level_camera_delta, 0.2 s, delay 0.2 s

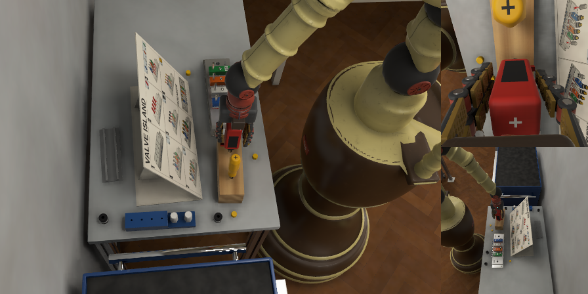R 113 1122 616, 1 100 2, -100 1 -2, 58. Base. Camera 1280, 6 89 46, 100 -7 0

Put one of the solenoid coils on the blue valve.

R499489499
